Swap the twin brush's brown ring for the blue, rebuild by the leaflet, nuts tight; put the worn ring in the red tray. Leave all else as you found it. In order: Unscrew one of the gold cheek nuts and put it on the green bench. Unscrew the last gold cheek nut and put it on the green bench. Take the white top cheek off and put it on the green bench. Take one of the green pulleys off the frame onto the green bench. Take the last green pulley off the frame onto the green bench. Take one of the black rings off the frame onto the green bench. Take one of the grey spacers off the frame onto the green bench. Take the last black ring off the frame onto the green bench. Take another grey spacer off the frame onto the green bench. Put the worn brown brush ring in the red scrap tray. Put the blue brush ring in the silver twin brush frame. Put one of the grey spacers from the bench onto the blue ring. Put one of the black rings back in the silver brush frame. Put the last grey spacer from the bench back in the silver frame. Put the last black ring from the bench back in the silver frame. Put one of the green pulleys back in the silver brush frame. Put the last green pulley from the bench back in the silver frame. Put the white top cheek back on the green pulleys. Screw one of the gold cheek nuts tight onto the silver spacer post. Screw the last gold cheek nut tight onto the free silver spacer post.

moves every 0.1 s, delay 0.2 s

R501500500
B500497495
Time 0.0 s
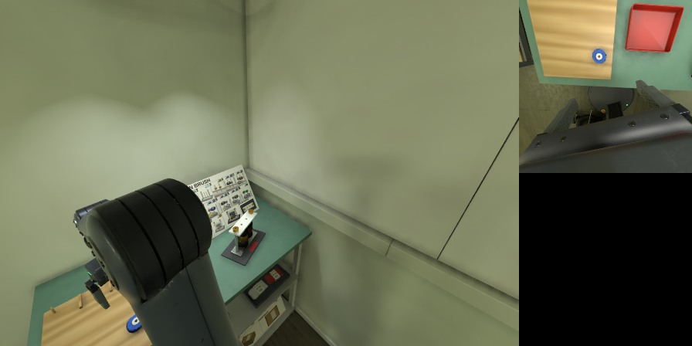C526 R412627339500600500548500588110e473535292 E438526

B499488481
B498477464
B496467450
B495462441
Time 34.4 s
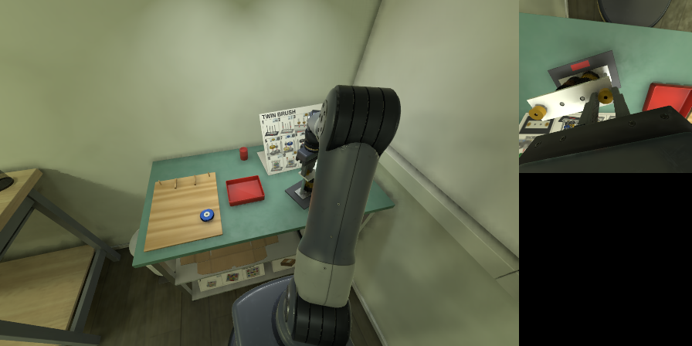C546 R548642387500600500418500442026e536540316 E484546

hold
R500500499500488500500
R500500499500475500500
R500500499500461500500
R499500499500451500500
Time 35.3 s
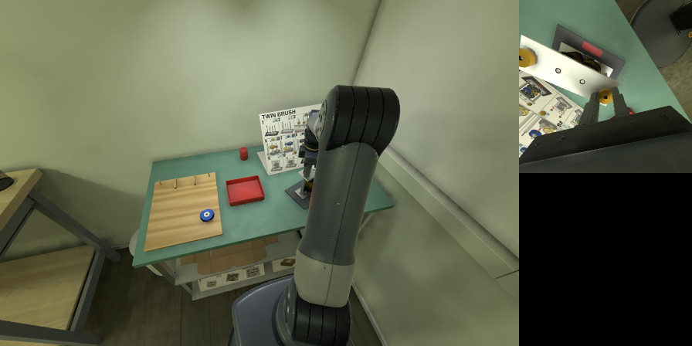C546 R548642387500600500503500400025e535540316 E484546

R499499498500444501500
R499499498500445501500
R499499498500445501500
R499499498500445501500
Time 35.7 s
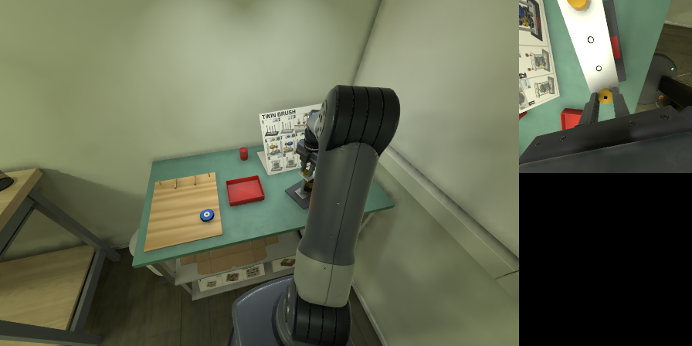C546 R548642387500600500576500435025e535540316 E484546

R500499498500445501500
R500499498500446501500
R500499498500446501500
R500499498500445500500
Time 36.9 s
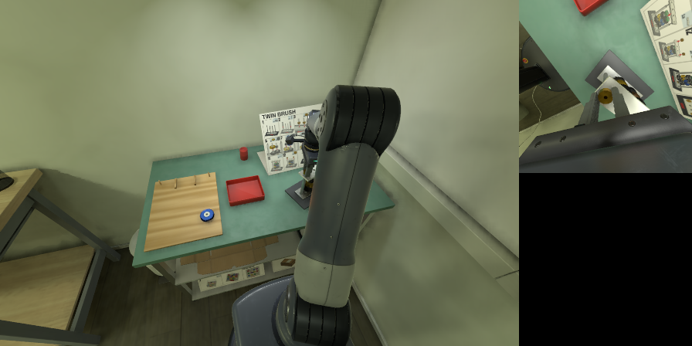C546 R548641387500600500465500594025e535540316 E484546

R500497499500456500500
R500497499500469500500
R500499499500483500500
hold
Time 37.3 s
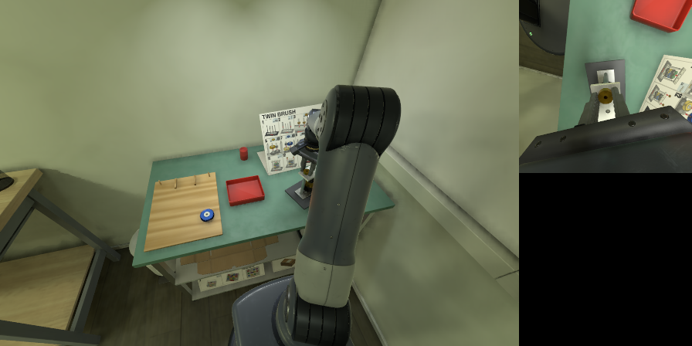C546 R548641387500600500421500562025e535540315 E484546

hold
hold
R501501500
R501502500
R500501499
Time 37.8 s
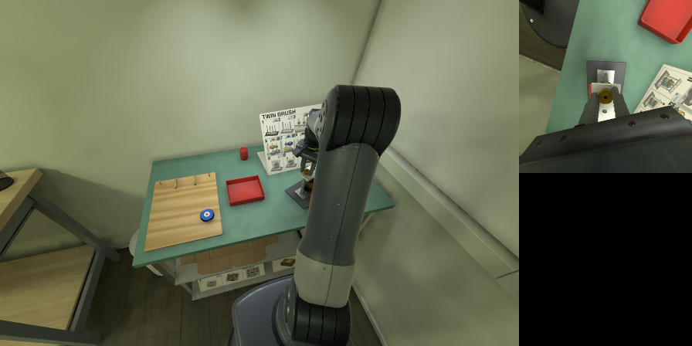C546 R548641387500600500418500558025e535540316 E484546

R500500499
hold
hold
R500499499500500500515
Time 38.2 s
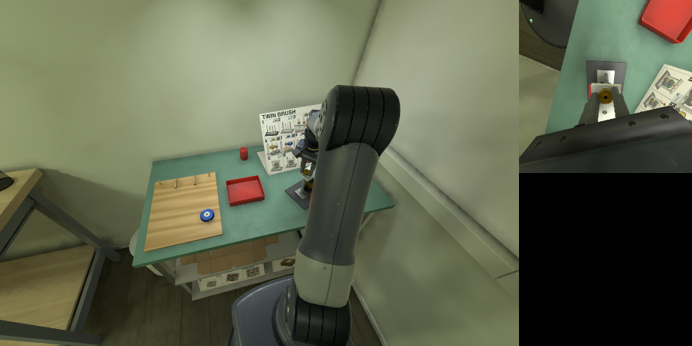C546 R548642387500600500418500558025e535540316 E484546

R500499499500500500509
hold
hold
R500500499500507500500
R500500499500518500500
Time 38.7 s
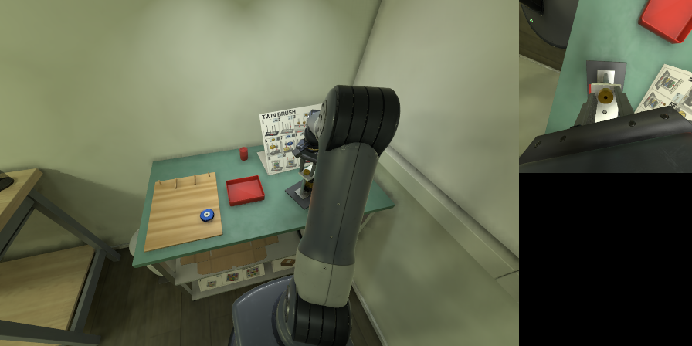C546 R548642387500600500418500558034e535540316 E484546

R500500500500532500500
R501499500500546500500
R501499499500554500500
R500499499500558500500
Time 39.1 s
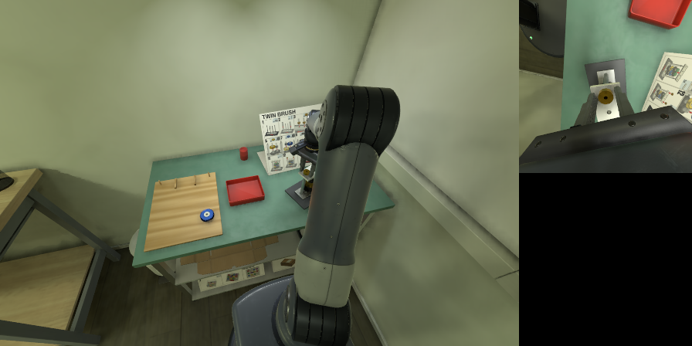C546 R548642387500600500444500583034e536540316 E484546

R500500499500558499500
R500500499500557499500
R500499499500557500500
R500499500500557500500
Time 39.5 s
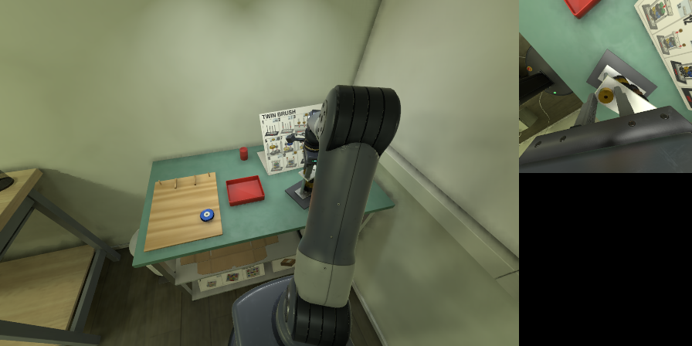C546 R548642387500600500528500596034e535540316 E484546

R500499500500558500500
R500500499500557500500
R500500499500556500500
R500500499500557500500
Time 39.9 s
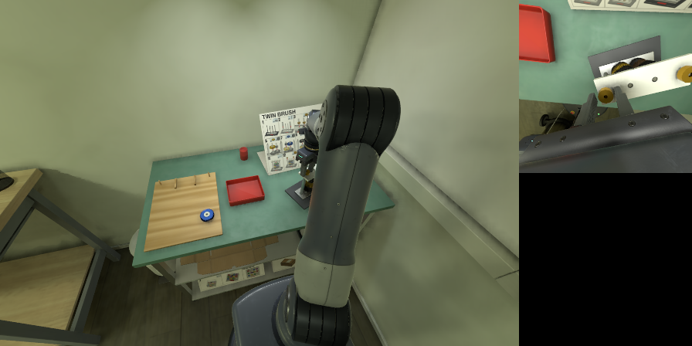C546 R548642387500600500592500540034e535540316 E484546

R500499500500558500500
R500499500500557500500
R500500499500557500500
R500500499500558500500
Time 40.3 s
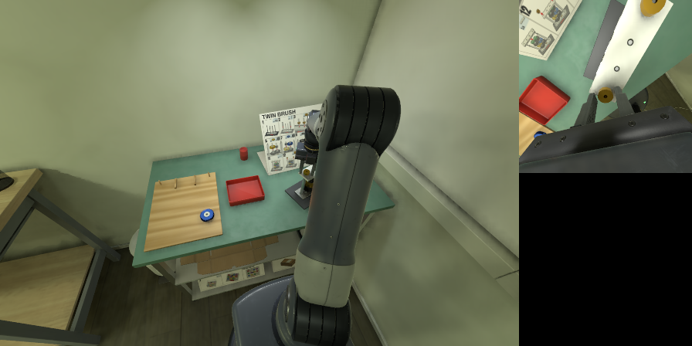C546 R548642387500600500590500457034e535540316 E484546

R501499499500557500500
R501499499500557500500
R500499500500556500500
R500500500500556500500
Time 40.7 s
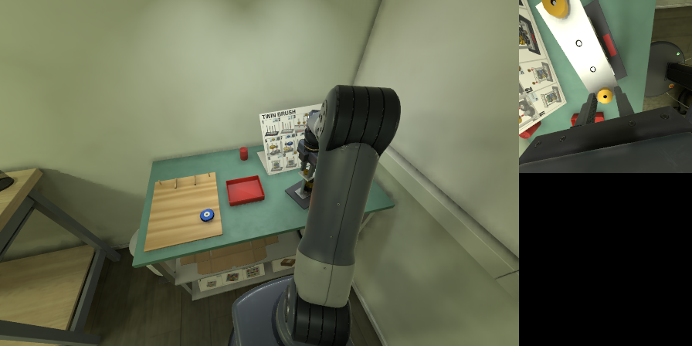C546 R548642387500600500524500403034e536540316 E484546

R500500499500557500500
R500499499500558500500
R500499499500552500500
R500500499500539500500
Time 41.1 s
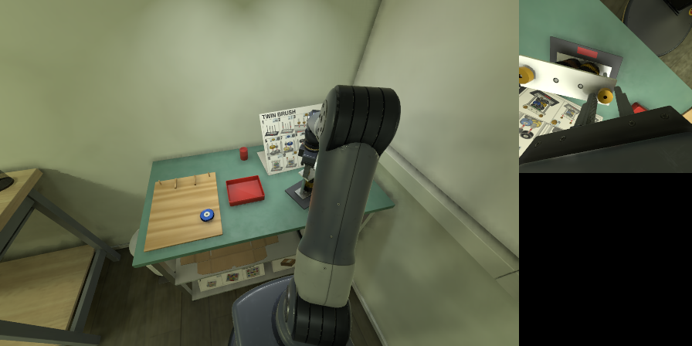C546 R548642387500600500441500419034e536540316 E484546

R500500499500524500482
R500499500500510500500
hold
hold
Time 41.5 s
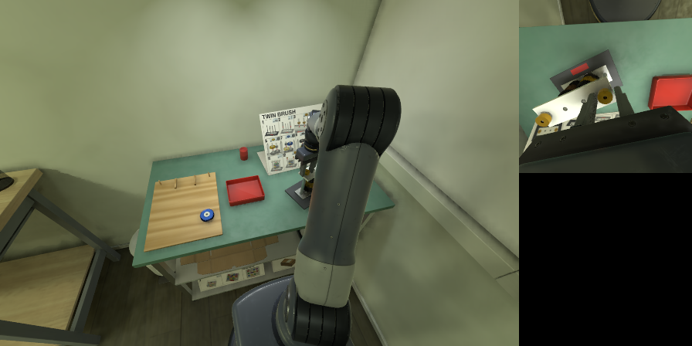C546 R548642387499600500409500458029e536540316 E484546

R500499499500500500500
hold
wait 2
R500500499500488500500
R500500499500474500500
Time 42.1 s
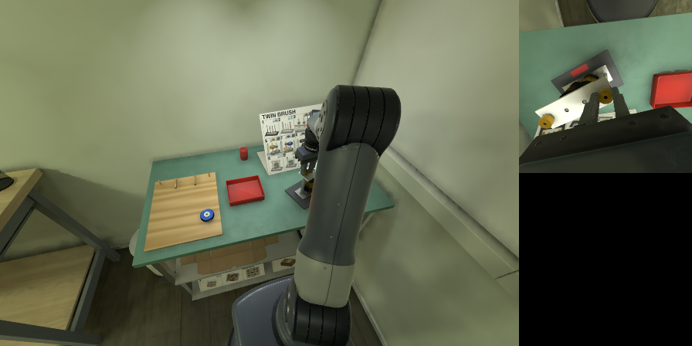C546 R548642387500600500409500458026e536540316 E484546

R500499499500459500500
R500499499500448500500
R500499499500445500500
R500499499500443500500
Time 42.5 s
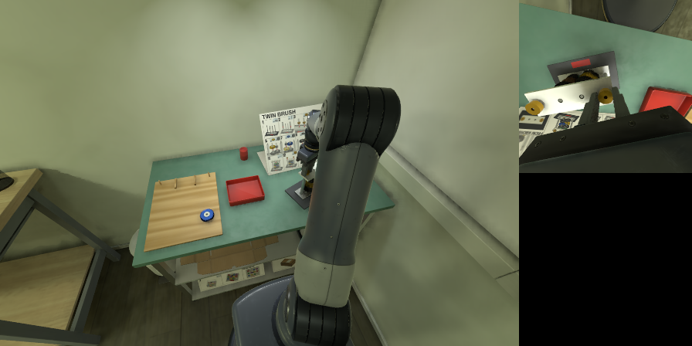C546 R548642387500600500438500421026e535540316 E484546

R499499499500443501500
R499499499500443501500
R499500499500443500500
R500500498500443500500
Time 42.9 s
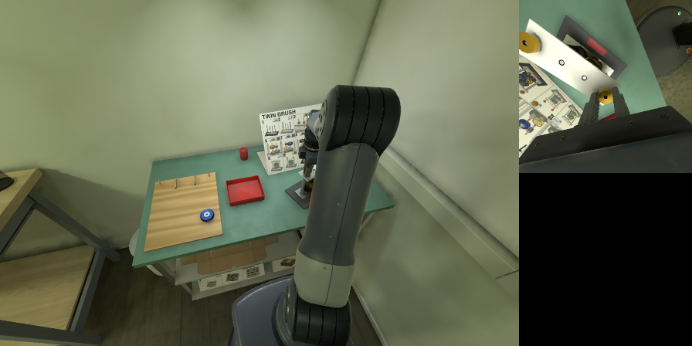C546 R548642387500600500520500402026e535540316 E484546

R500499498499442501500
R500499498499442501500
R500499498500443500500
R500499498500443500500
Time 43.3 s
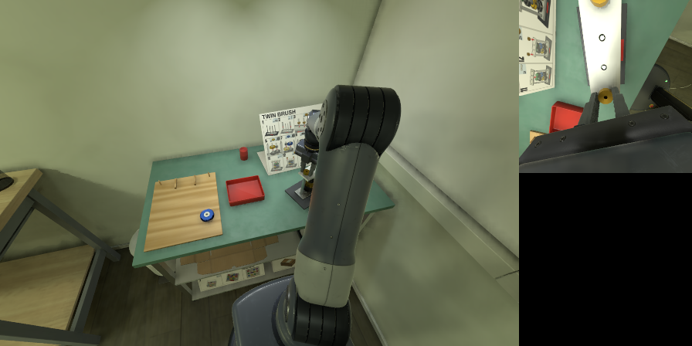C546 R548642387500600500588500453026e536540316 E484546

R500499498500443500500
R500500498500443500500
R500500498500443500500
R500499498499442500500
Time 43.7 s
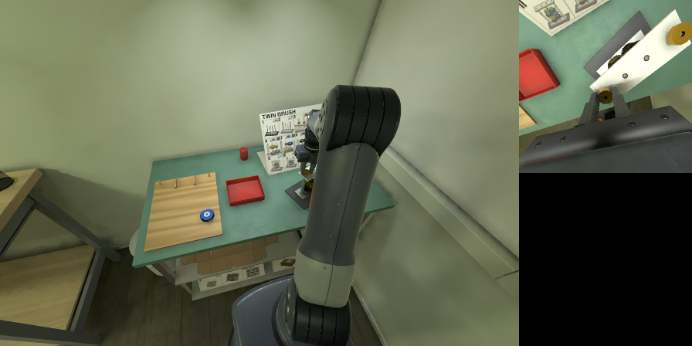C546 R548642387500600501593500536026e535540315 E484546

R500499498499443500500
R500499498500443500500
R501499498500443500500
R501498499500442500500
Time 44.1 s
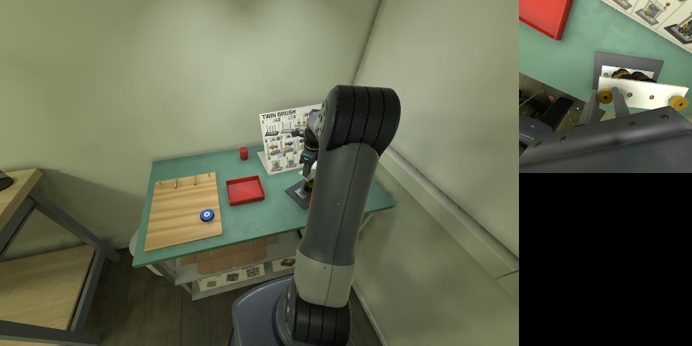C546 R548641387500600500532500595026e535540316 E484546

R501498499500442500500
R500498499500445500500
R500498499500454500500
R500498499500468500500
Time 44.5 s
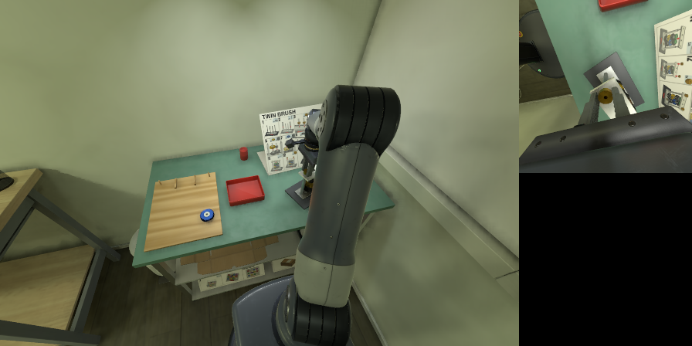C546 R548641387500600500448500585026e535540316 E484546

R500498499500483500500
hold
R501499500500499500500
hold
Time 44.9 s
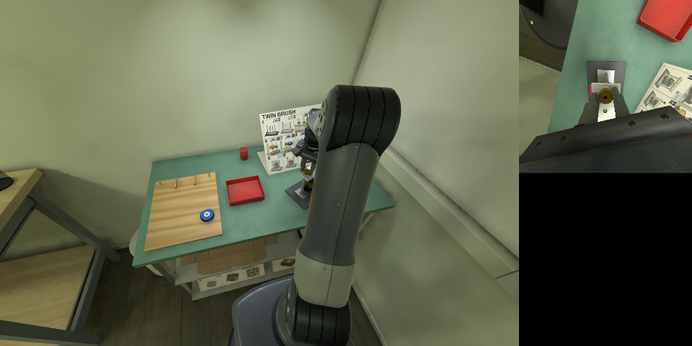C546 R548641387500600500419500558026e535540315 E484546

R500500499
hold
R500501499
R500502499
R500502499
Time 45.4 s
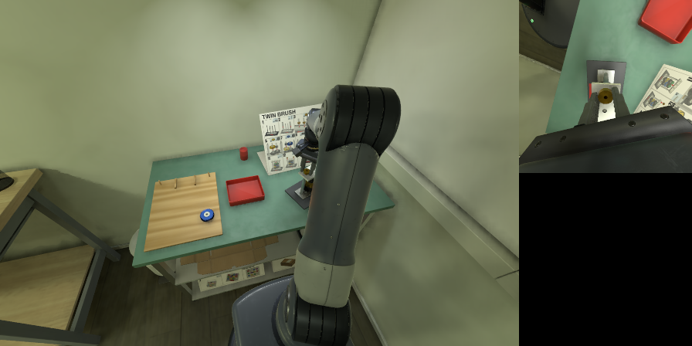C546 R548641387500600500418500558026e535540316 E484546

hold
hold
hold
R501499499500500500514
R501499499500500500509
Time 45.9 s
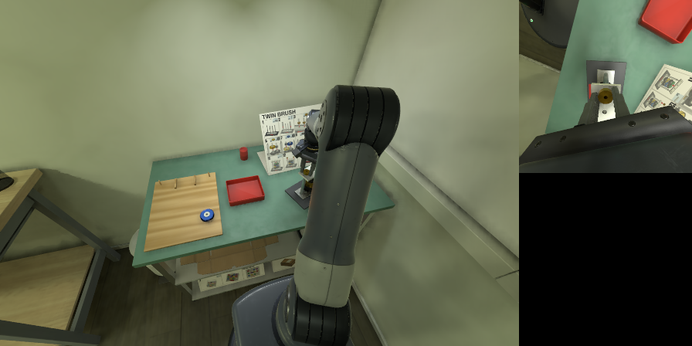C546 R548642387500600500418500558026e535540316 E484546

hold
hold
R500499500500507500500
R500500500500518500500
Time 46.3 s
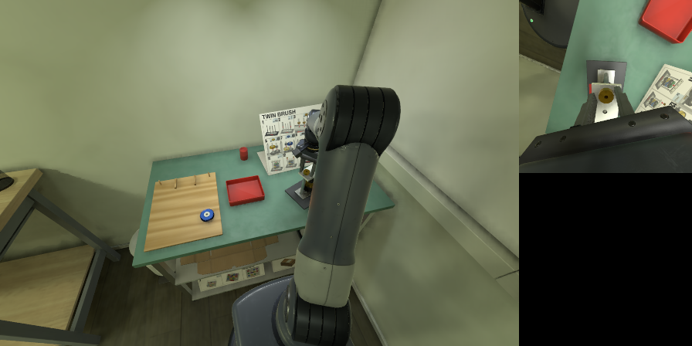C546 R548641387500600500418500558035e535540316 E484546

R500500499500532500500
R500499499500547500500
R500499499501555500500
R500500500500556500500
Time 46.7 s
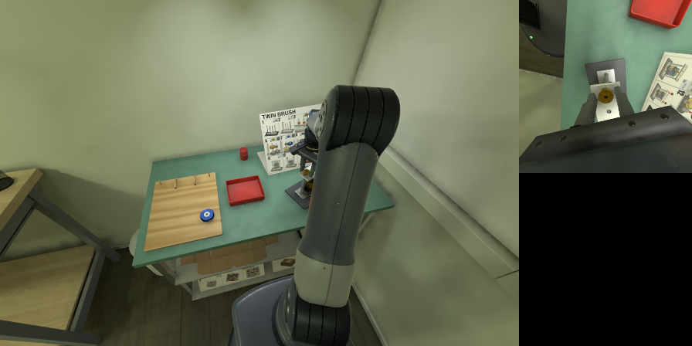C546 R548641387500600500445500583035e535540316 E484546

R500500499500557500500
R500500499500557500500
R500499499500557500500
R500499500500557500500
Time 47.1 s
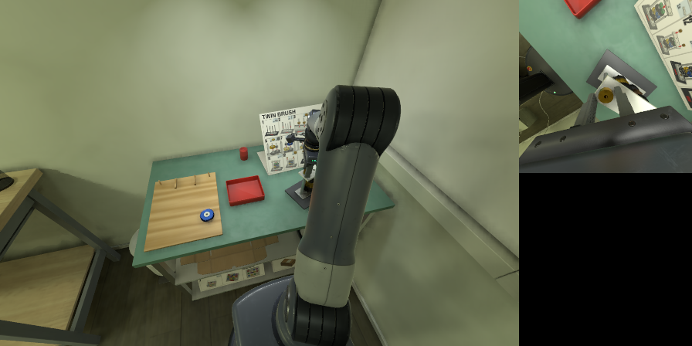C546 R548642387500600500528500596035e535540316 E484546

R500499500499557500500
R500499499499558500500
R500500499500557499500
R500500499500556499500
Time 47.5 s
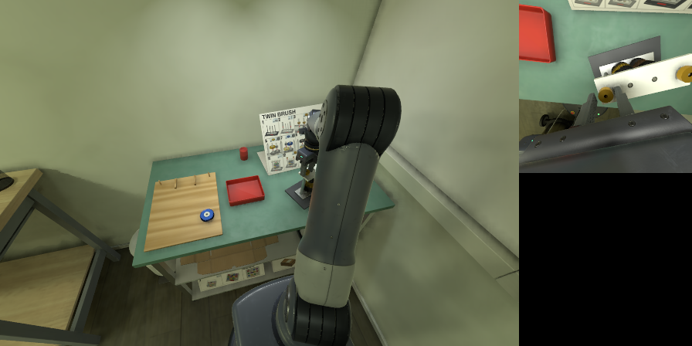C546 R548641387499600500592501540035e536540316 E484546

R500499499500557500500
R501499500500557500500
R501500500500557500500
R500500499500557500500
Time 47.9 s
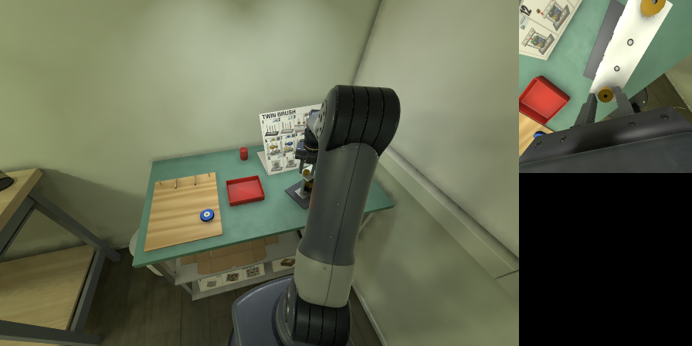C546 R548641387500600500590500456035e535540316 E484546

R500499499500557500500
R500499499500556500500
R500500499500556500500
R500500499500557499500
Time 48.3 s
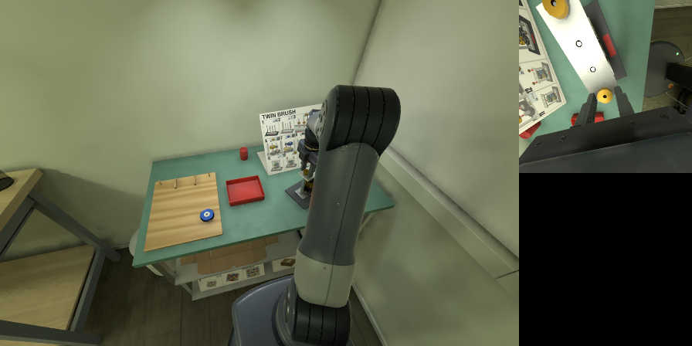C546 R548641387500600500524500403035e536540316 E484546

R500499500500557499500
R500499500500558500500
R500500499500551500500
R500500499500539500500
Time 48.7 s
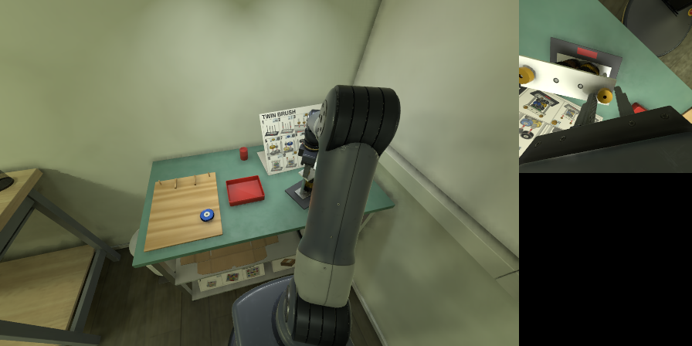C546 R548641387500600500442500419035e535540316 E484546

R500499499500524500481
R500499499500511500500
hold
hold
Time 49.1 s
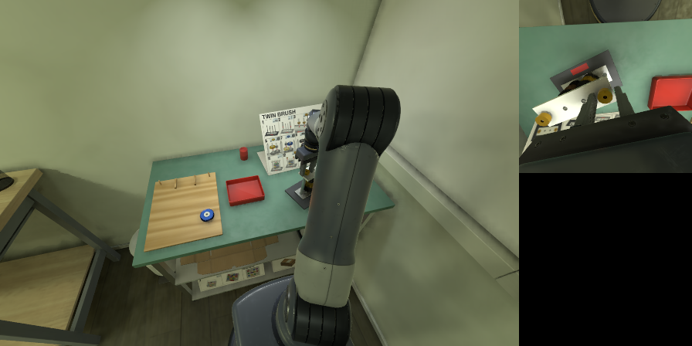C546 R548641387500600500409500458027e536540316 E484546

hold
hold
R500500499500487500500
R500500499500473500500
R500499499500459500500
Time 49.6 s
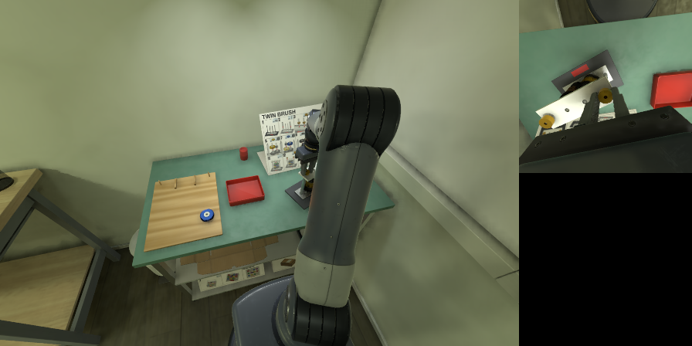C546 R548641387500600500410500457025e535540316 E484546

R499499499500448501500
R499499499500442501500
R499499499500442501500
R499499499500442500500
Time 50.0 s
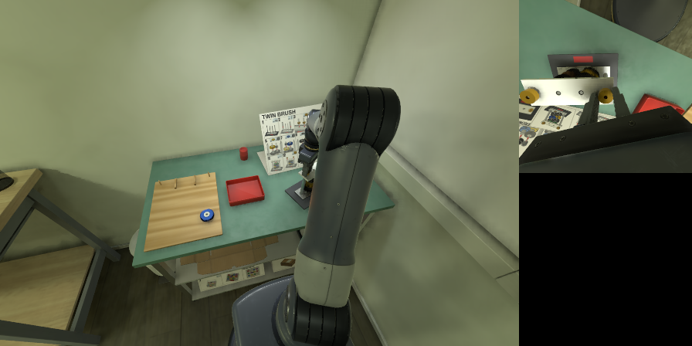C546 R548641387500600500456500410027e535540316 E484546

R500499498500441500500
R500499498500441500500
R501500499500440501500
R501500499500441500500
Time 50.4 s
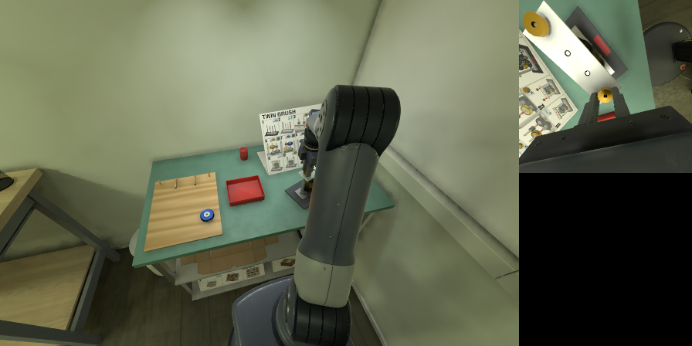C546 R548641387500600500539500408026e535540315 E484546

R500499499500442500500
R500499499500442500500
R500499499500442500500
R500499499500442500500
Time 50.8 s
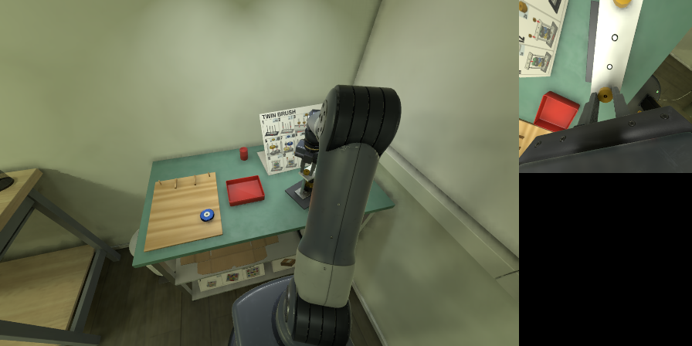C546 R548641387500600500596500472026e535540316 E484546

R500499500500442500500
R500499500500441501500
R499499499500442500500
R500499499500441500500
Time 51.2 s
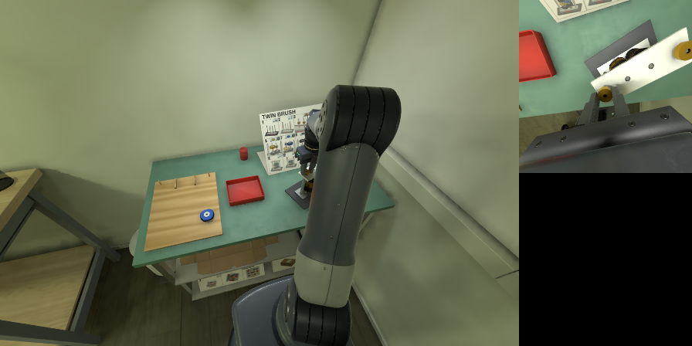C546 R548641387500600500584500555026e535540316 E484546

R499499499500441501500
R499499499500442501500
R500499498500441500500
R500498498500441500500
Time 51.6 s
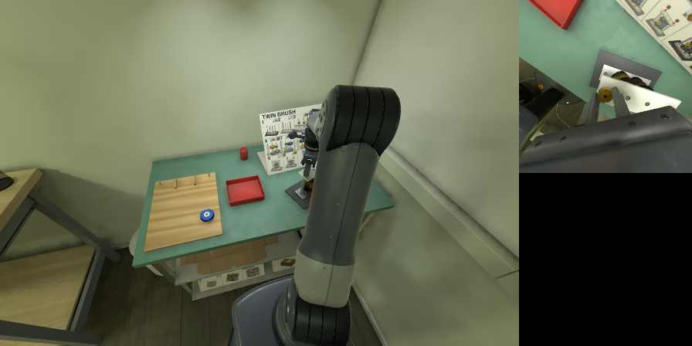C546 R548641387500600500511500599026e535540316 E484546

R500497499500443500500
R500497499500453500500
R500497499500466500500
R501497499500481500500
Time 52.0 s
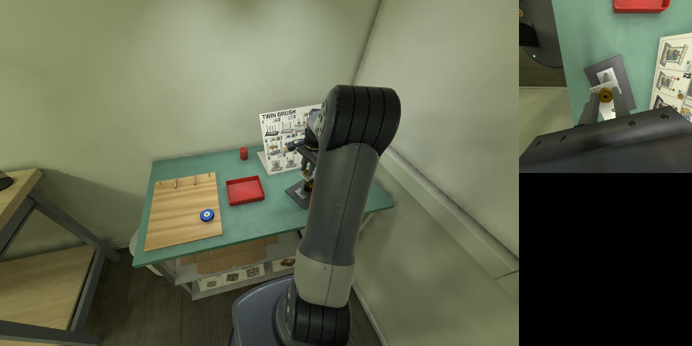C546 R548641387500600500434500575026e535540315 E484546

hold
hold
hold
R500501499
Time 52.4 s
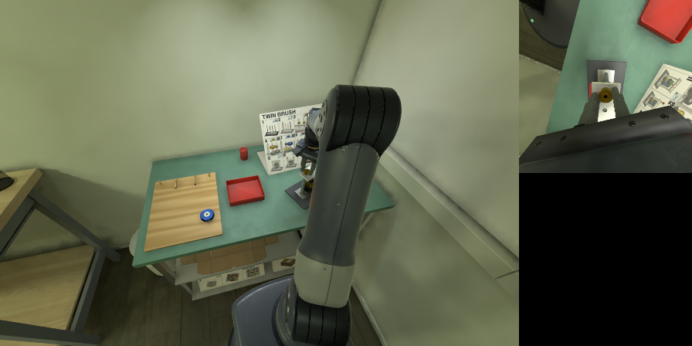C546 R548640387500600500418500558026e535540315 E484546

R500503499
hold
hold
R500501500500500500515
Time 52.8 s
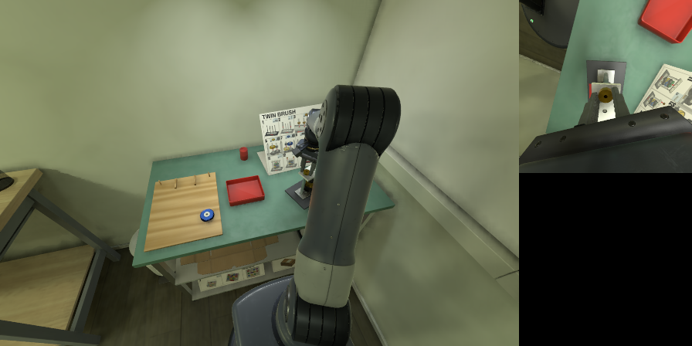C546 R548641387500600500418500558026e535540316 E484546

R500501500500500500509
hold
hold
R500499499500502500500
